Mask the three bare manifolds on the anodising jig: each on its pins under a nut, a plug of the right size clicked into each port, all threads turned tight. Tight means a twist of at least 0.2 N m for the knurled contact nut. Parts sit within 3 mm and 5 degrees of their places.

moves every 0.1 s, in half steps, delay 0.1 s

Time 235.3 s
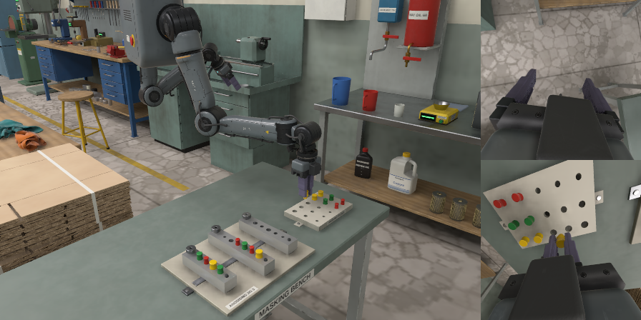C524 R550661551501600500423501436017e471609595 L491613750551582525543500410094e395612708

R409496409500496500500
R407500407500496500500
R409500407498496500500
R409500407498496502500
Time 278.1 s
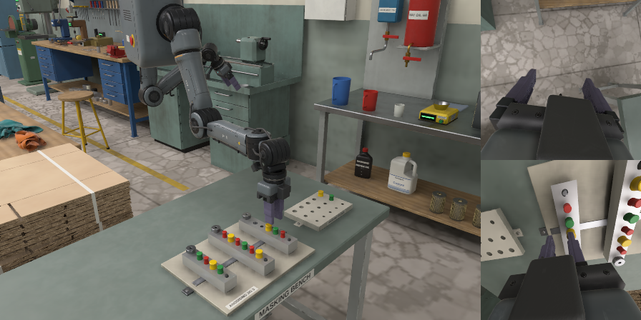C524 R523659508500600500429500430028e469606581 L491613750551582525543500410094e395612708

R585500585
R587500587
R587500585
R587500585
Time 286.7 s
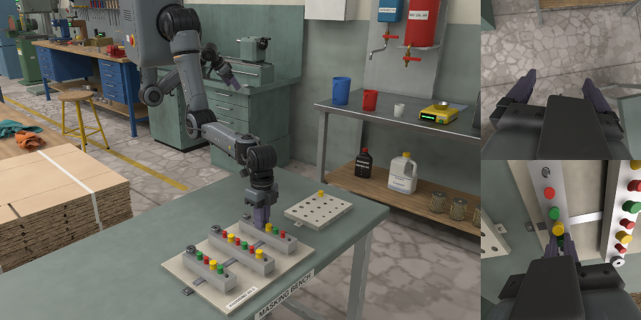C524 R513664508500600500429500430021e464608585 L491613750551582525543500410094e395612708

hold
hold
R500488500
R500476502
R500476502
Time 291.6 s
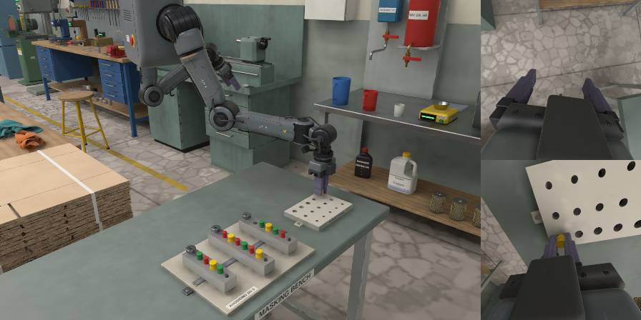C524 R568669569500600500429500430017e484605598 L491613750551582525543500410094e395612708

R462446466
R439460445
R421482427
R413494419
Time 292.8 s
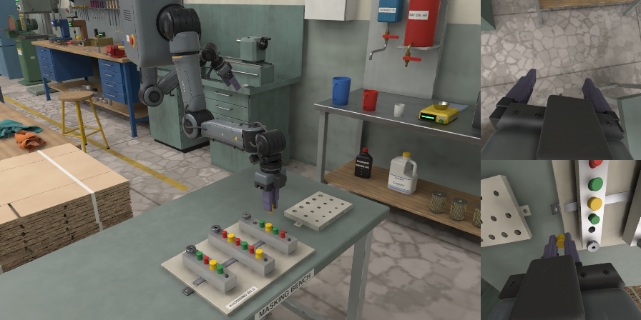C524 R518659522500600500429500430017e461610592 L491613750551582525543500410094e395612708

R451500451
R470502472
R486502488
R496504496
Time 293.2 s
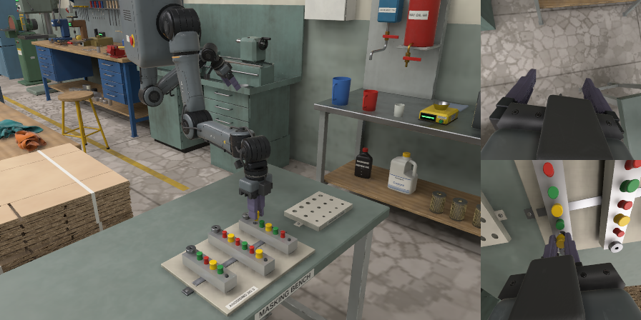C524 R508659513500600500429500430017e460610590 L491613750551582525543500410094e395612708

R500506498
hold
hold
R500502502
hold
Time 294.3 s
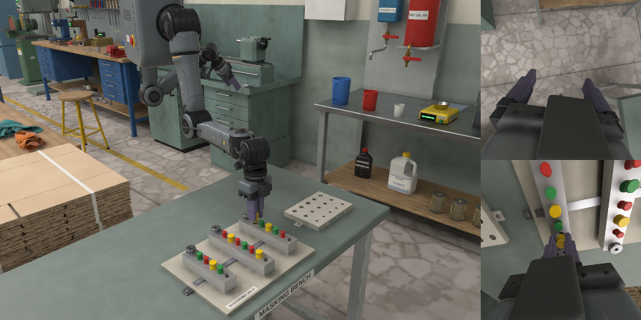C524 R508660513500600500429500430017e460610589 L491613750551582525543500410094e395612708

R500510500
R500512500
R500508500
hold
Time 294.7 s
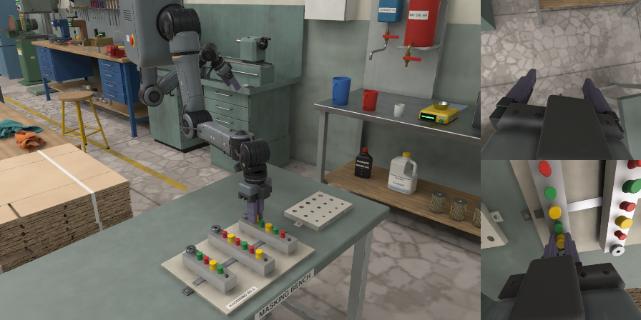C524 R508662513500600500429500430017e460610590 L491613750551582525543500410094e395612708

R500500500
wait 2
R498512502
R496526506
R494532512
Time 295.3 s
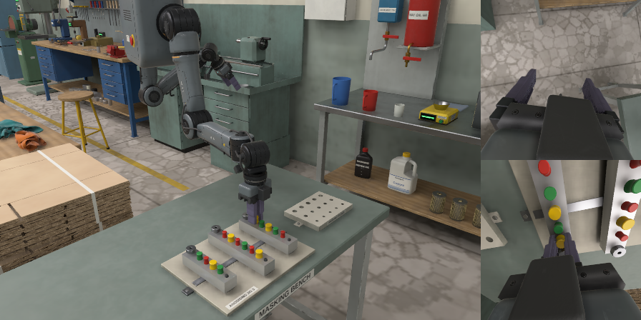C524 R508664513500600500429500430017e460610590 L491613750551582525543500410094e395612708

R490538518
R488542520
R490538518
R496518508
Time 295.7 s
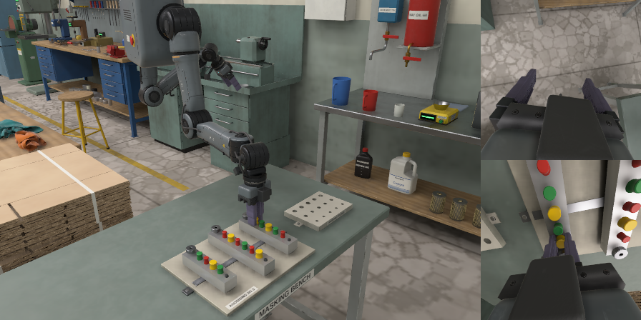C524 R508664513501600498429499430017e459610591 L492613750551582525543500410094e394611709

R502498500504500502500
R502494498
hold
R502494498
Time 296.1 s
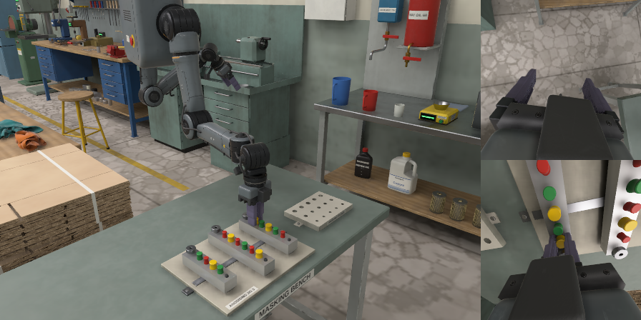C524 R508664513500600500429500430017e460610590 L491613750551582525543500410094e395612708

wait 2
R502496498502500500511
R500498500
R500500500
hold
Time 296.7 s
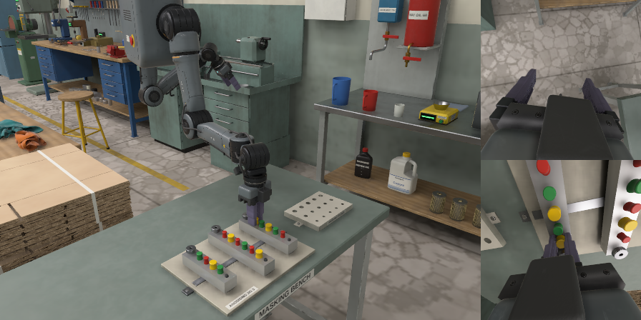C524 R508664513500600500429500430017e460610590 L491613750551582525543500410094e395612708

hold
hold
hold
hold
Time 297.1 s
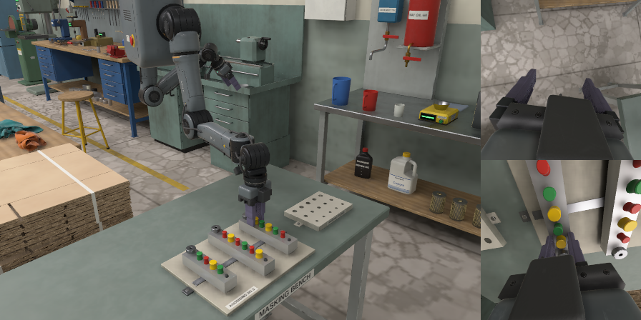C524 R508664513500600500429500430028e461610590 L491613750551582525543500410094e395612708

hold
R500496500
R500488500
R500474502
R498458504498500498500
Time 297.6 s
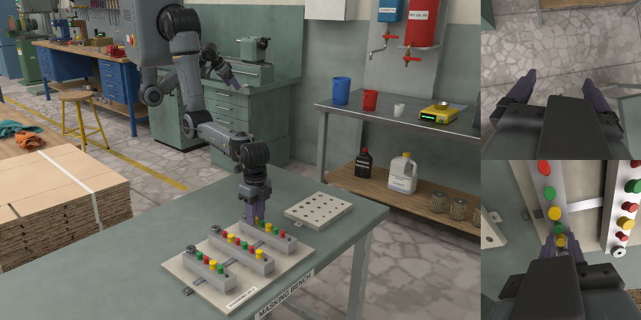C524 R508662513500600500429500430028e460610590 L491613750551582525543500410094e395612708

R492446512492500496500
R488444520488500494500
R490466516492500494500e492506534
R496488506e512502522
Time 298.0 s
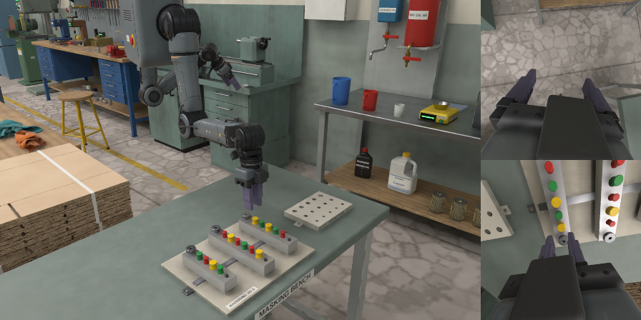C524 R506651516504600494429498430028e456611593 L491613750551582525543500410094e395612709

R502498500e518500512
Re518500508
Re520498506
Re520498504
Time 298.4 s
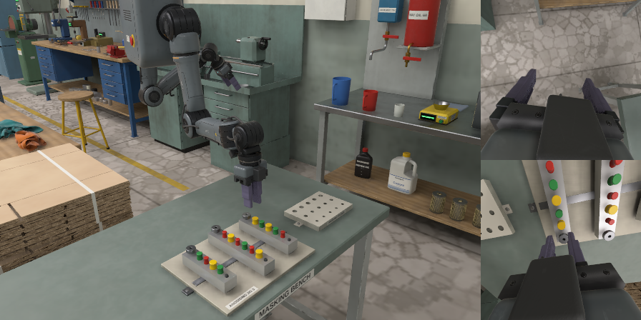C524 R506650516504600494429499430028e460611597 L491613750551582525543500410094e395612708

R500498502498500500540e518498506
R488480518486500494540e498504542
R476458540474500484540e467508586
R469460552470500482538e449504599
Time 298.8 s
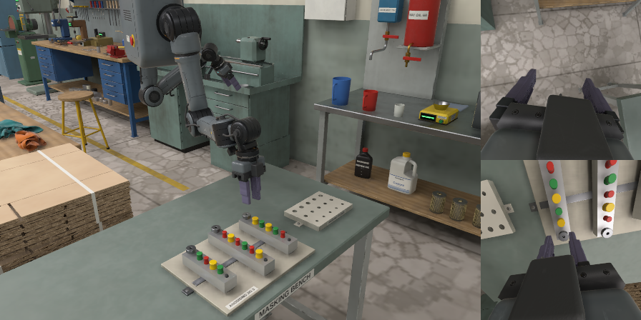C524 R505647518508599486429496430039e462611601 L491613750551582525543500410094e395612708

R471470546472500484500e441498589
R482482528480500488500
R490494514490498492500
R496498506
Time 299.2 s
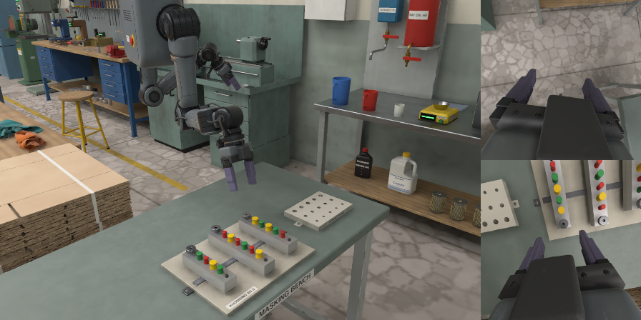C524 R499641527519593469428492431070e450611619 L491613750551582525543500410094e395612708

hold
hold
hold
hold
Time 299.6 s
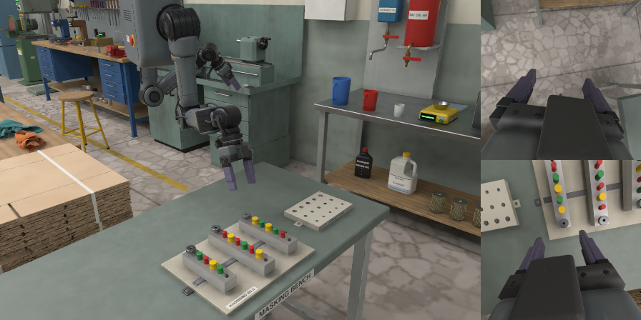C524 R499641528520593469428492431070e450611621 L491613750551582525543500410094e395612708

hold
hold
hold
hold
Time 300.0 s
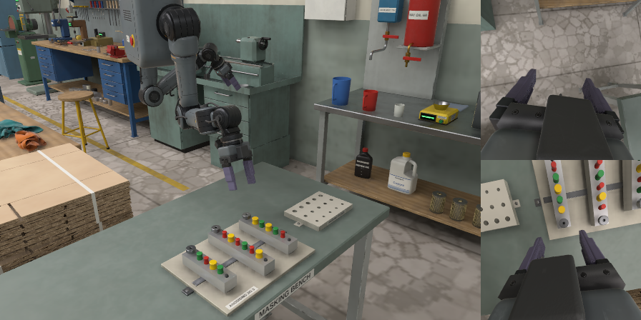C524 R499641528520593469428492431070e450611621 L491613750551582525543500410094e395612708

hold
hold
hold
hold
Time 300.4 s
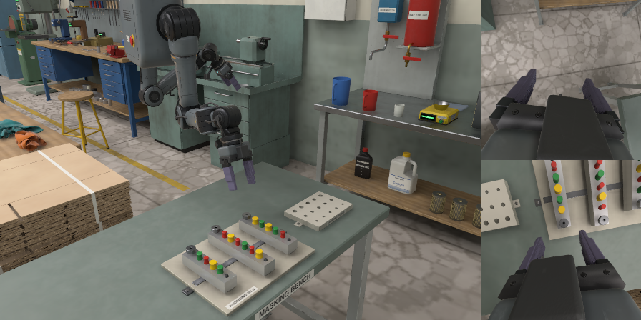C524 R499641528520593469428492431070e450611621 L491613750551582525543500410094e395612708

done
